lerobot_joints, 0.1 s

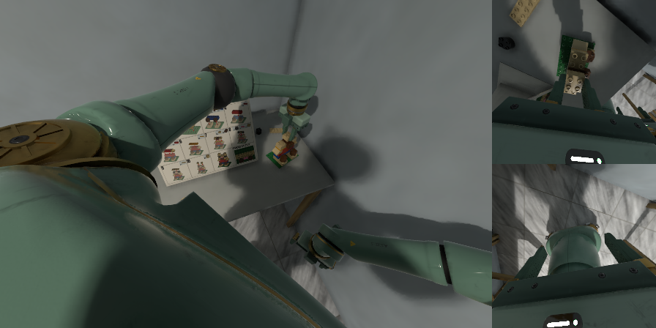R joints 78 8 -136 94 -133 53 -90, 322 -70 709, 0 0 -100, 0 -100 0, 110. L joints 84 23 -95 50 115 -91 41, 607 232 901, -1 0 -100, -23 -97 0, 30. Torso joints 363. Base. Head 40 54. Camera 113 47 1389, 44 37 -81, 64 -77 0
{"right_j1.pos": 78.0, "right_j2.pos": 8.4, "right_j3.pos": -135.9, "right_j4.pos": 93.5, "right_j5.pos": -132.6, "right_j6.pos": 53.4, "right_j7.pos": -89.8, "right_grip.pos": 100, "left_j1.pos": 84.2, "left_j2.pos": 23.0, "left_j3.pos": -95.0, "left_j4.pos": 50.2, "left_j5.pos": 115.0, "left_j6.pos": -90.9, "left_j7.pos": 41.3, "left_grip.pos": 28, "t1.pos": 363.1, "forward.pos": 0.0, "left.pos": 0.0, "turn_left.pos": 0.0, "pan.pos": 40.1, "tilt.pos": 54.5}

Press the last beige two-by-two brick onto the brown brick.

{"right_j1.pos": 78.0, "right_j2.pos": 8.4, "right_j3.pos": -135.9, "right_j4.pos": 93.5, "right_j5.pos": -132.6, "right_j6.pos": 53.4, "right_j7.pos": -89.7, "right_grip.pos": 100, "left_j1.pos": 83.5, "left_j2.pos": 22.6, "left_j3.pos": -94.9, "left_j4.pos": 49.3, "left_j5.pos": 114.1, "left_j6.pos": -90.1, "left_j7.pos": 40.4, "left_grip.pos": 0, "t1.pos": 363.1, "forward.pos": 0.0, "left.pos": 0.0, "turn_left.pos": 0.0, "pan.pos": 40.0, "tilt.pos": 54.5}
